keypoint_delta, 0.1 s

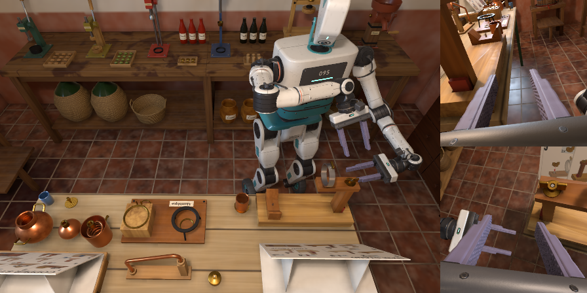R 524 805 695, 34 82 -47, -94 31 -15, 70. L 581 1008 718, -96 27 -6, -6 3 100, 52. Base. Camera 1113, -1 75 67, 100 1 0

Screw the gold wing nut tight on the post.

done
